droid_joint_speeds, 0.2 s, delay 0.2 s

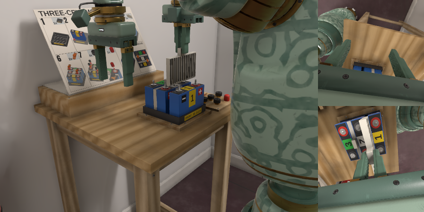R joints 115 13 -95 111 -105 101 -24, 354 5 216, 1 -1 -100, -100 1 -1, 11. L joints 130 61 -121 133 130 -95 5, 354 255 184, -1 0 -100, 100 0 -1, 80. Torso joints 338. Base. Camera -107 615 336, 63 -69 -36, -74 -67 -2

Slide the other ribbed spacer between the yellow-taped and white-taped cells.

[0.00, 0.01, 0.00, 0.00, 0.00, 0.00, -0.01, 1.00, 0.00, -0.01, 0.00, -0.01, 0.00, 0.00, 0.00, 0.27, 0.000, 0.000, 0.000, 0.00]
